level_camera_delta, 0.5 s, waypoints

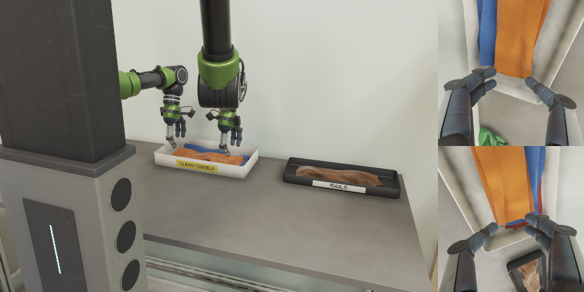R 41 481 1198, 13 96 24, 46 -27 85, 44, tips 0 -30 145, 12 31 147, -12 31 147. L -160 478 1279, 8 96 26, -27 27 -92, 48, tips 0 33 145, 12 -32 146, -12 -32 146. Base. Camera 566, 0 37 93, 100 0 0

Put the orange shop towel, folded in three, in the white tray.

R500502498501489499502t500499500i500499500m500499500 L502504498501512501498t500500500i500501500m500501500 B500500500
